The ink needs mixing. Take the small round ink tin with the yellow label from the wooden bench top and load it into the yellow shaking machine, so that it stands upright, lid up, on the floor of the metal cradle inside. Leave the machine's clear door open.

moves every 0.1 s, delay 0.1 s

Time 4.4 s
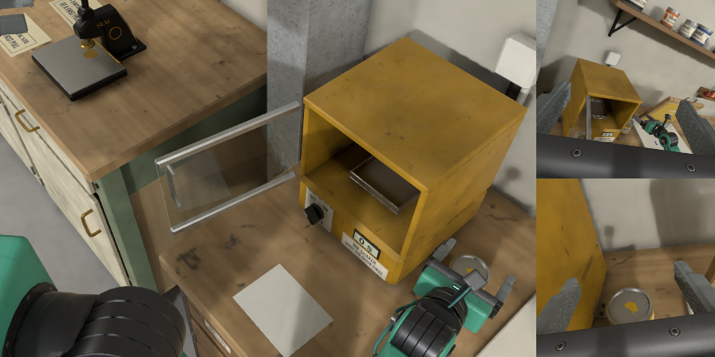C550 R589706374561525575577500437097e496723270 L426600401596507528528469409110e321669404

R495543500502493498500
R495532500501495499500
R496522500501496499500
R497510500
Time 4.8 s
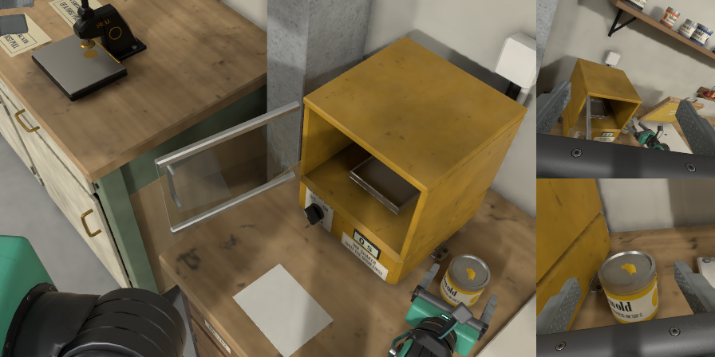C550 R587723374555521581583500444097e498718259 L427600401596507528528469409110e321669404

hold
R499498499
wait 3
R499498499
R498497498
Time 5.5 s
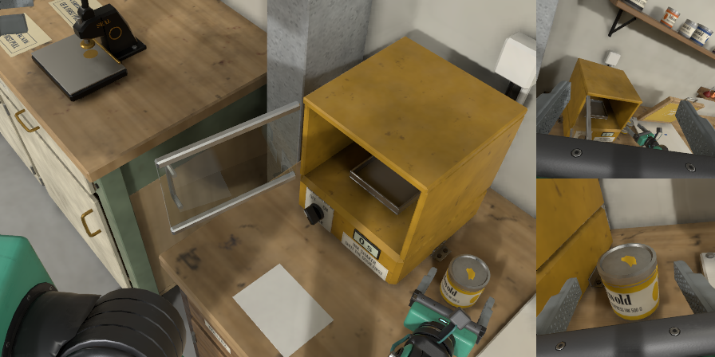C550 R587725374554521582584500445097e499716256 L427600401596507528528469409110e321669404

hold
R499498499
hold
hold
R502504503502500499500
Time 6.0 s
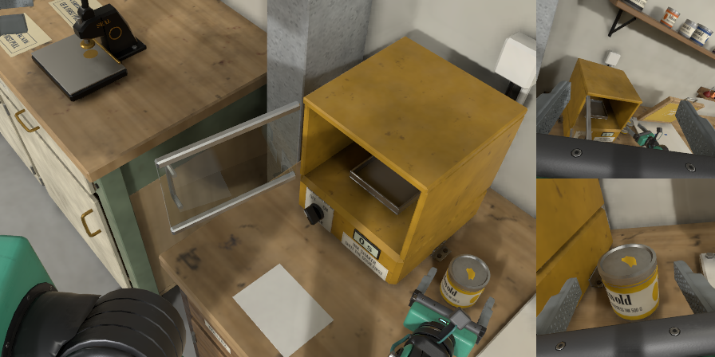C550 R587725374554521582584500445097e499716256 L427600401596507528528469409110e321669404

R505510507503500499500
R508515511503500498500
R511517514503500498500
R510514514503499498500
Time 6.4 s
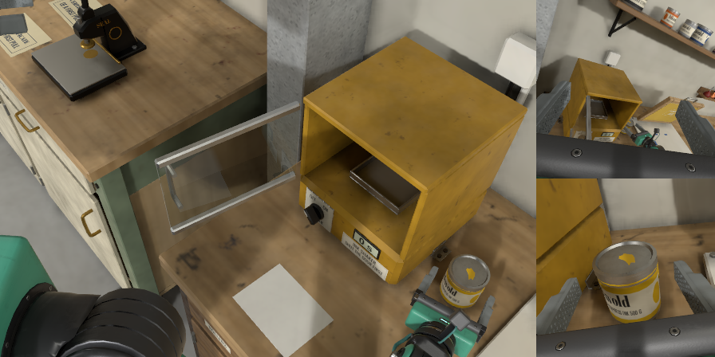C550 R589729377554517582584500445097e503715258 L426600401596507528528469409110e321669404

R509510513
R507506510501500499500
R505504508
R503503506
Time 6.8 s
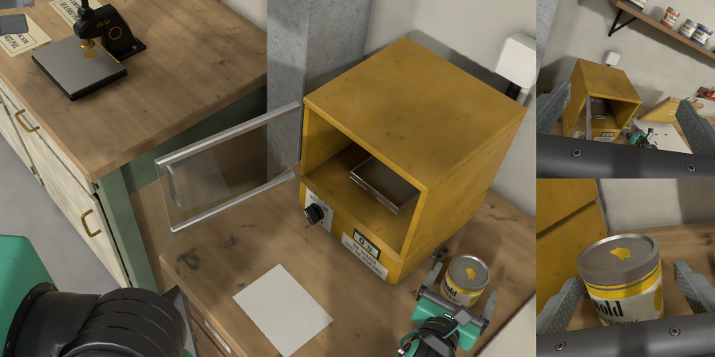C550 R594735384554513583584500446097e512713263 L427600401596507528528469409110e321669404

R502502504
hold
hold
R499499499501500500460
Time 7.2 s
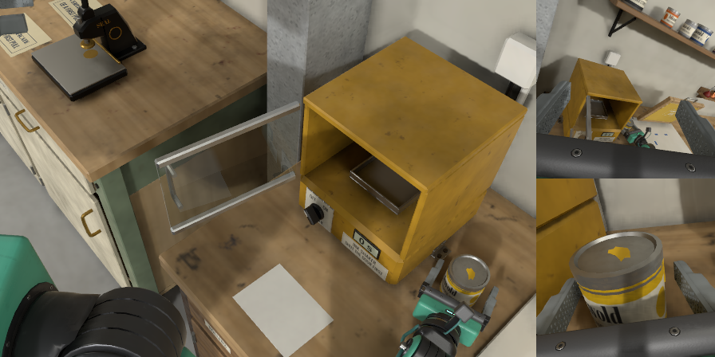C550 R595736386554513583584500446097e513713264 L427600401596507528528469409110e321669404

R499499499501500500460
R499499499500500500460
R499498499500500500460
R499498499500500500490
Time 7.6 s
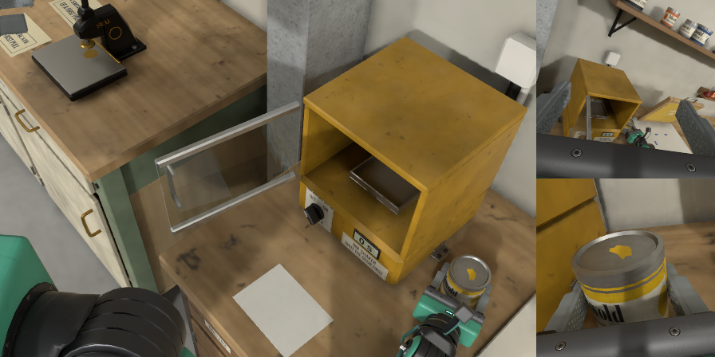C550 R595737385554513583584500446072e513712264 L426600401596507528528469409110e321669404

R499498499500500500490
R499498499500500500490
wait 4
R496491493
R492482485
R485471478
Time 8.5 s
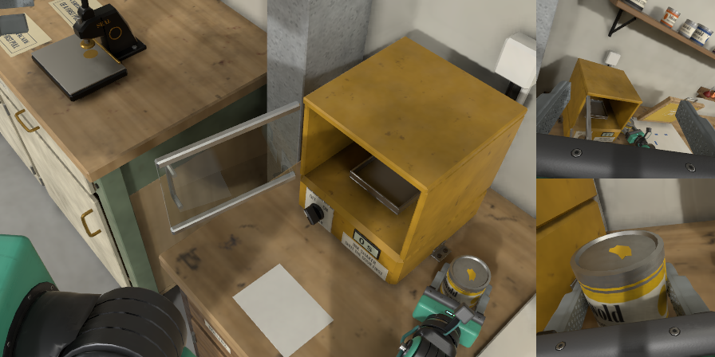C550 R595736384554513583584501446072e512713263 L427600402596507528528469409110e321669404

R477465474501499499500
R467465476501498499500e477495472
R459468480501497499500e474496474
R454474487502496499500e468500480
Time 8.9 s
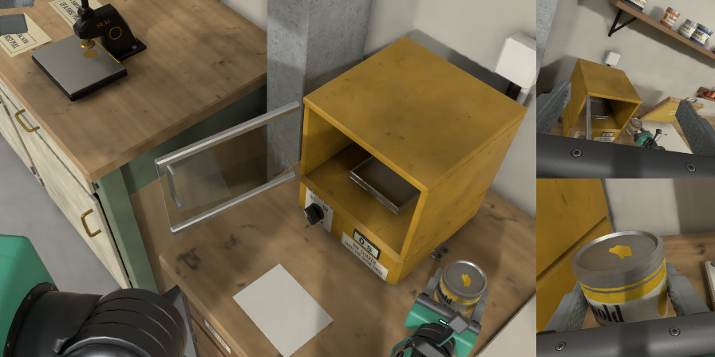C550 R583721373552513584585500447072e498712250 L426600401596507528528469409110e321670404

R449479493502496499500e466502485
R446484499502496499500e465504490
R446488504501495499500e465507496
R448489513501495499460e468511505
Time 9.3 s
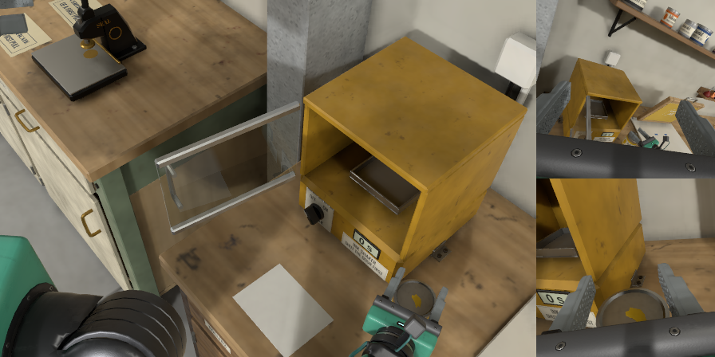C550 R561713371548511587588500452062e482714245 L426600401596507528528469409110e321669404

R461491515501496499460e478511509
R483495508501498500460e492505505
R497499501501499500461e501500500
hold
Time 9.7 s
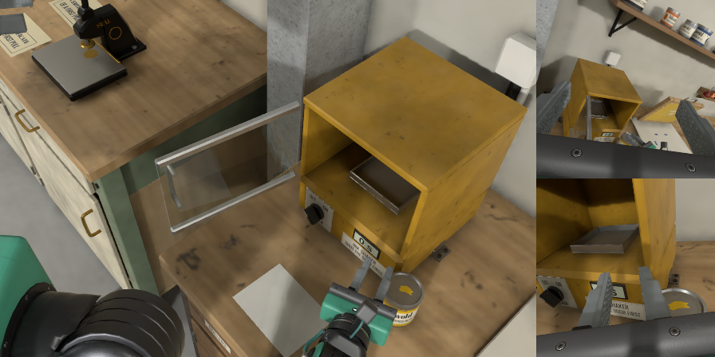C550 R548710376544509589590500456022e476717248 L426600402596507528528469409110e321669404

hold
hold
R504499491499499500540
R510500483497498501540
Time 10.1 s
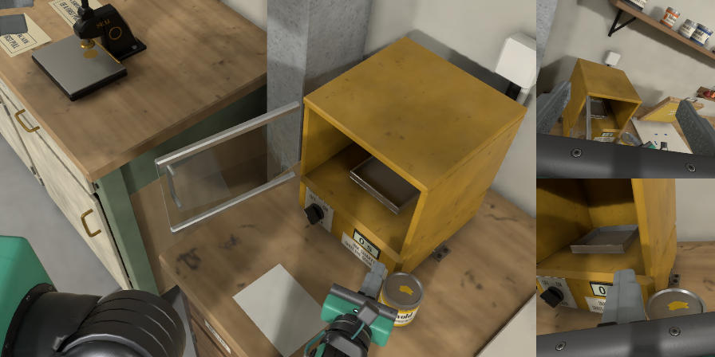C550 R548710376544509590590500456000e476717248 L426600401596507528528469409110e321669404

R513503478497498502540
R513510477497498502540
R511521480497497502540
R509530486497498501540
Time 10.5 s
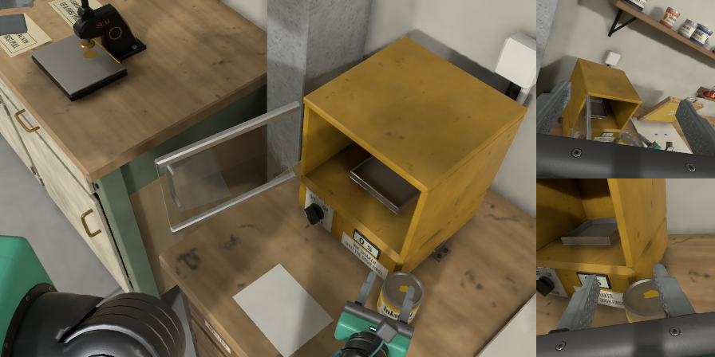C550 R554714366540515590591500460077e491700233 L426600401596507528528469409110e321669404

R506529491498499501524
R503521495499499501500
R501510497
hold
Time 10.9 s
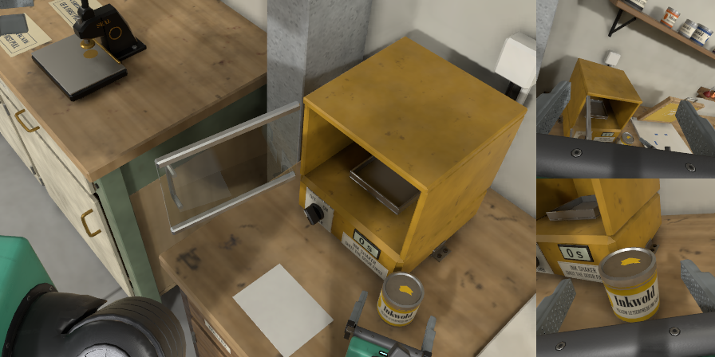C550 R557725363538518591592500462110e499693230 L427600401596507528528469409110e321670404

R499499499
hold
hold
hold
R501504504500500499500
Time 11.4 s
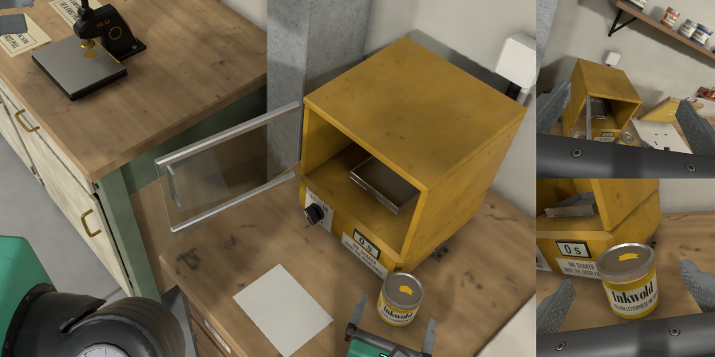C550 R557726362538518591592500461110e499694230 L426600401596507528528469409110e321669404

R503510509501500499500
R506514515502500499500
R508516518503500499500
R508514518502500499500
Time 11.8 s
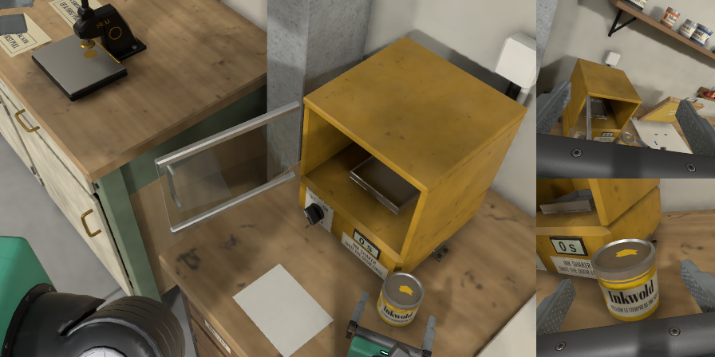C550 R558730367538516591592500462110e502697234 L426600401596507528528469409110e321669404

R506510515501500499500
R504506512501500499500
R503504510501500499460
R502502506500500500460
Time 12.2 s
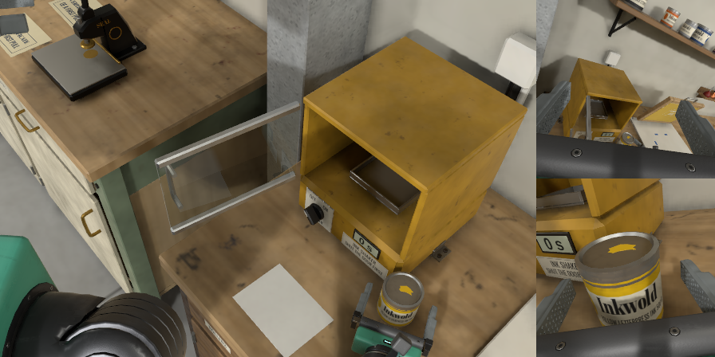C550 R562735374538513592592500462110e506701241 L427600401596507528528469409110e321669404

R501501503500500500460
R500500500500500500460
R499500499500500500490
R499500499500500500490
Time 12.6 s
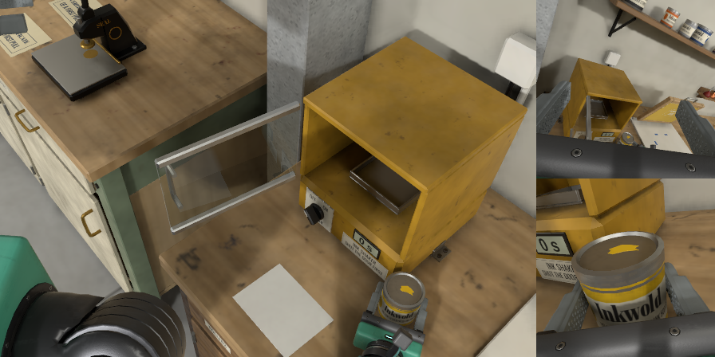C550 R563736376538512592592499462072e508702244 L426600401596507528528469409110e321669404

R499500499500500500490
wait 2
R495492495
R491482492
R485468490
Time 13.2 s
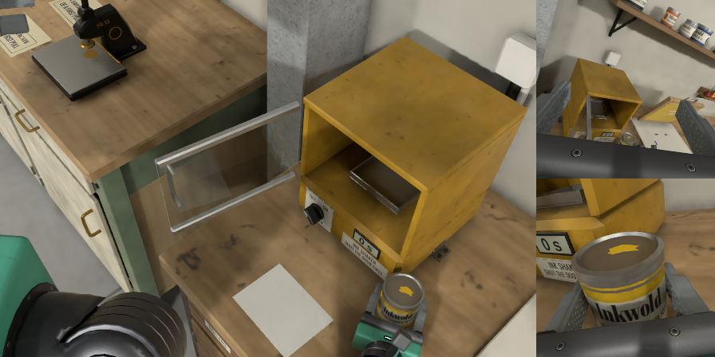C550 R561735375538513592592500462072e507702243 L427600402596507528528469409110e321670404

R480458490
R475454493e464511494
R471456500502499499500e464517503
R470462511503499499500e462527517
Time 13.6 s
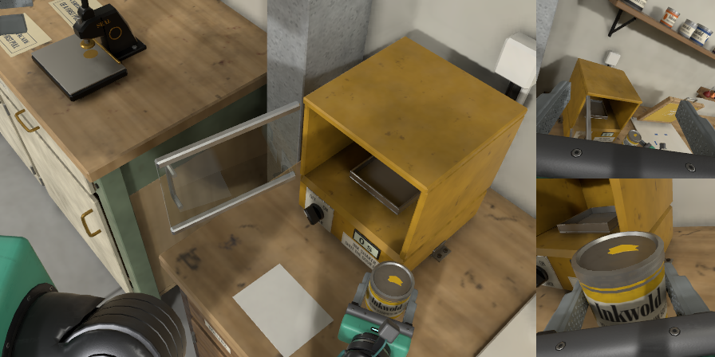C550 R552718372538513592592499462072e493705238 L426600401596507528528469409110e321669404

R468467522503499499500e463533531
R469474531503500499500e467535542
R471481537504500499500e472534549
R476487538504499499500e477529549
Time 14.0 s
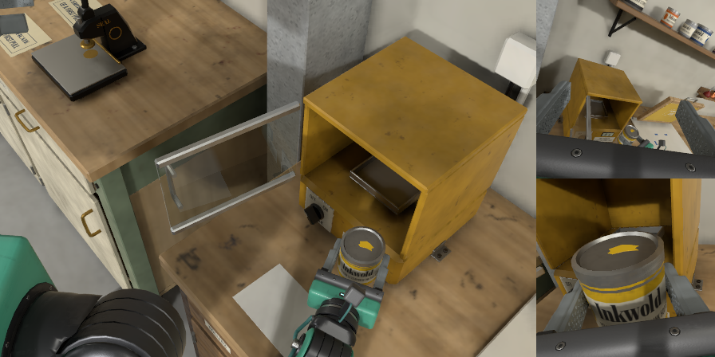C550 R539705384538509592593500462072e476719251 L427600401596507528528469409110e321669404

R480491535503499499500e481522545
R485495527e482516538
R490497518501500499500e483511530
R494497508e490505517
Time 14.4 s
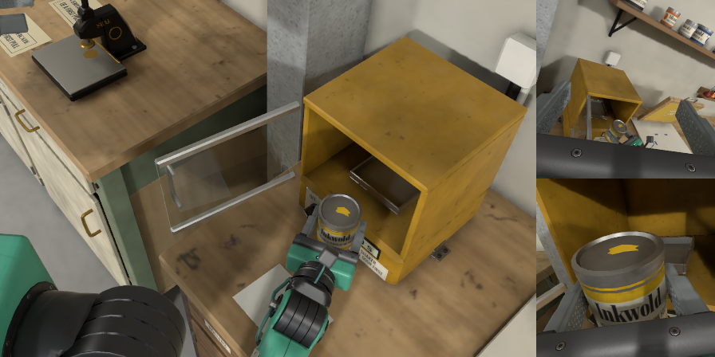C550 R532703398537505593593500463072e466729270 L426600402596507528528469409110e321669404

Re497502506
hold
hold
R506498506501501500500
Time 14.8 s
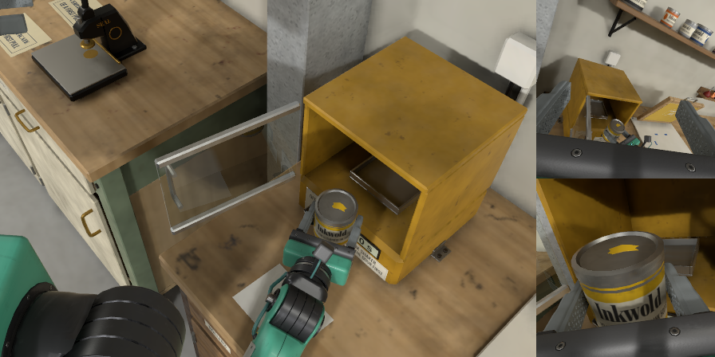C550 R531703400537505593593500463072e464730274 L426600401596507528528469409110e321669404

R513498514501502500500
R520498522501503500500
R525498527501504500500
R528497528500505500500e499507554
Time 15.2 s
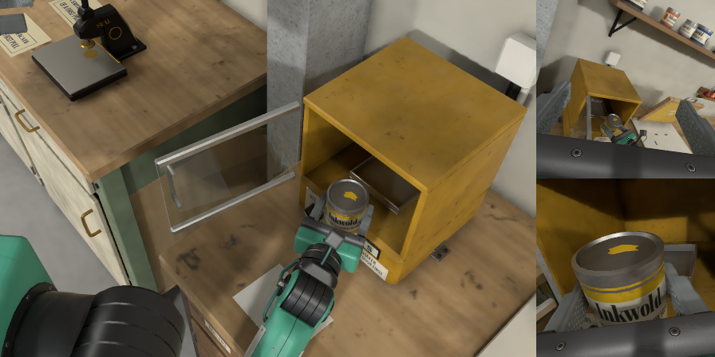C550 R538703408540504592592500460072e466733283 L426600401596507528528469409110e321669404

R528497528500505500500e499504555
R527497528501504500500e508501547
R527498527500503500500e514499540
R525498523500502500500
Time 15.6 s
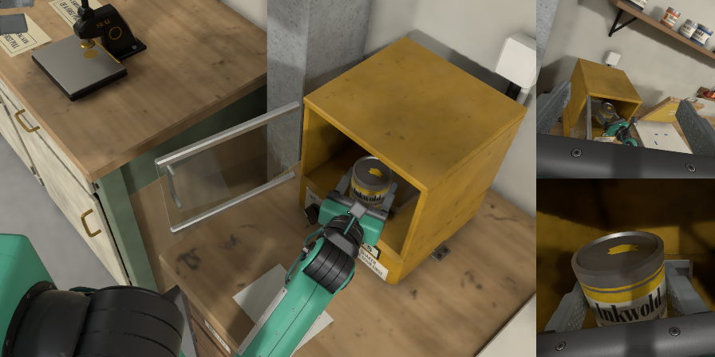C550 R551703421546504589589500454072e468735304 L426600402596507528528469409110e321669404

R521497519501502500500
R518497517501502500500
R517497516500502500500
R515500513499501500500
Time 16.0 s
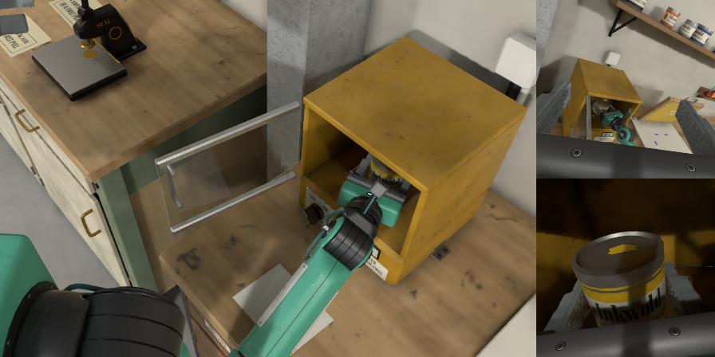C550 R561703432549504587587501451072e476733319 L427600401596507528528469409110e321669404

R511503510498500501500
R506510505496500502500
R501514500495501502500
R498512498
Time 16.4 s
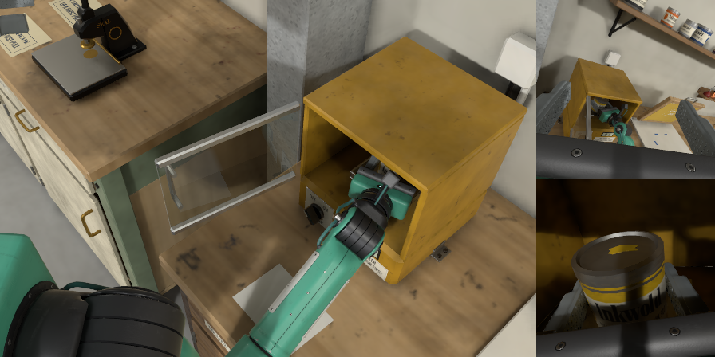C550 R565708435549511587587500451072e478732323 L427600401596507528528469409110e321669404

R498507499
R499503499500499500500
hold
hold
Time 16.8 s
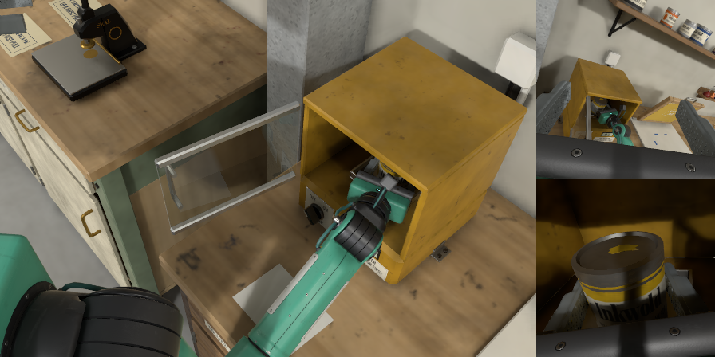C550 R565709435548511587587499451072e478732322 L426600401596507528528469409110e321669404

hold
R500498499500500500500
hold
hold
hold
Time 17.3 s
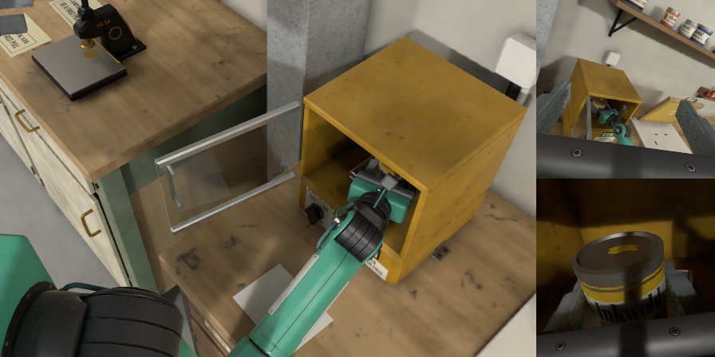C550 R565709435548511587587499451072e479732322 L427600401596507528528469409110e321669404

hold
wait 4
R499498499500500500528
hold
hold
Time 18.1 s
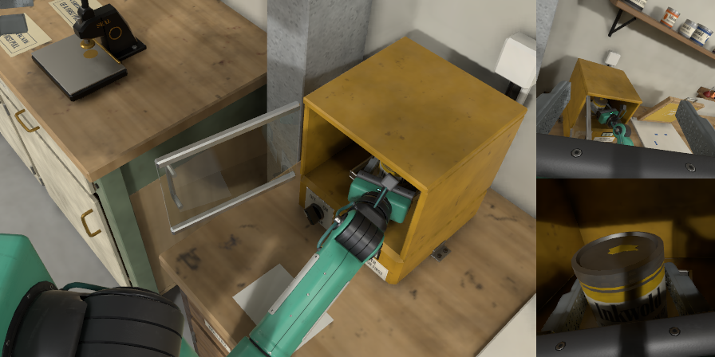C550 R565709435548511587587499451087e479732322 L426600401596507528528469409110e321669404

hold
R498500498
R494501491500500501500
R489501482
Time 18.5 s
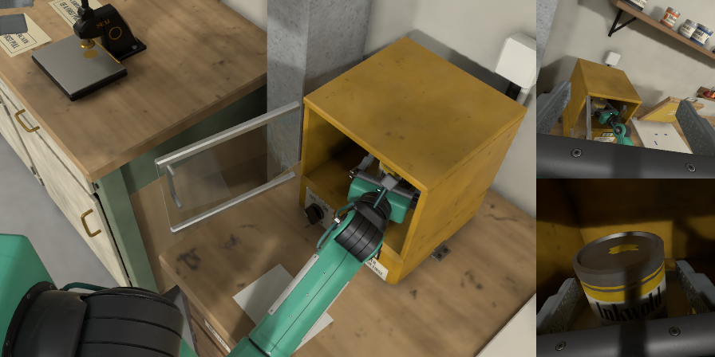C550 R564709433548511587587500451100e478732321 L427600401596507528528469409110e321669404

R481498471
R475495462
R472494458
R471493457
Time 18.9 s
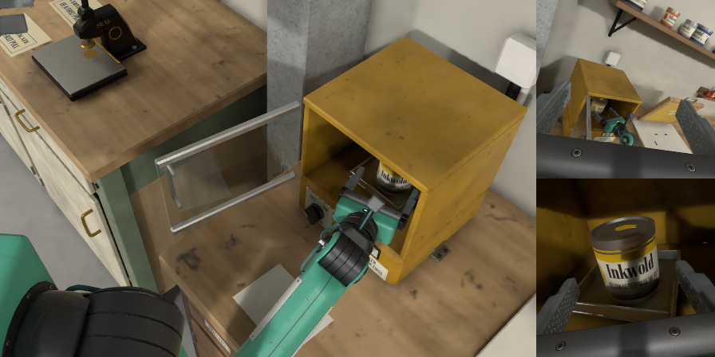C550 R554708418548512587587500451100e467735307 L426600401596507528528469409110e321669404

R471493459
R473494462500500500510
R478495470
R485496480
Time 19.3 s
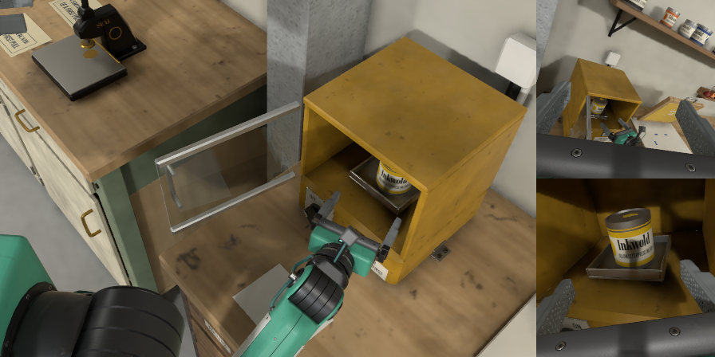C550 R543706402549512587587500451110e455734293 L426600401596507528528469409110e321669404

R493497490
R498499496
hold
hold
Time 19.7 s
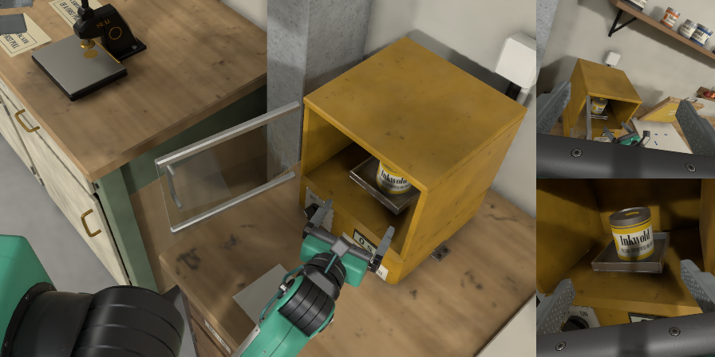C550 R541705399548512587587500451110e454733290 L426600401596507528528469409110e321669404

hold
hold
hold
hold
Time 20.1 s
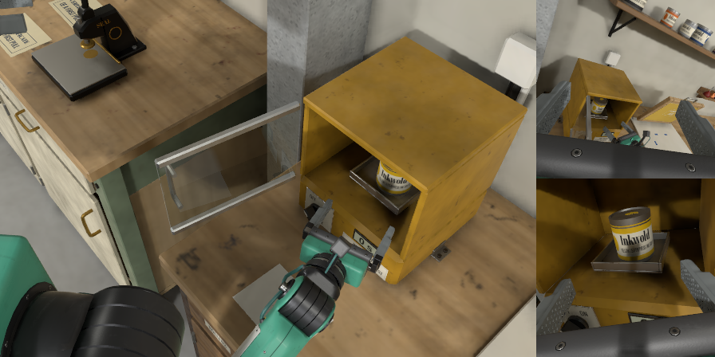C550 R541705399548512587587500451110e454733290 L426600401596507528528469409110e321669404

hold
hold
hold
hold
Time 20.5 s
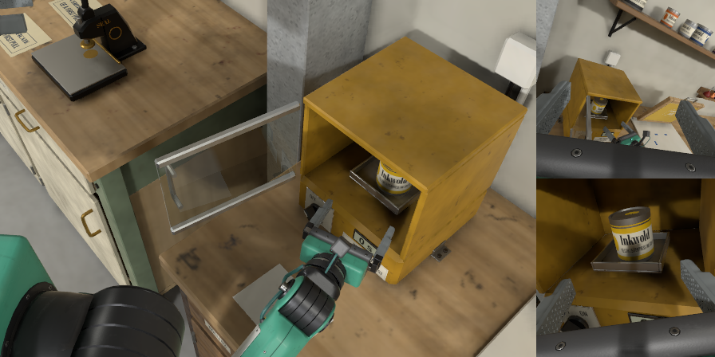C550 R541706399548512587587500451110e454733290 L426600401596507528528469409110e321669404

done
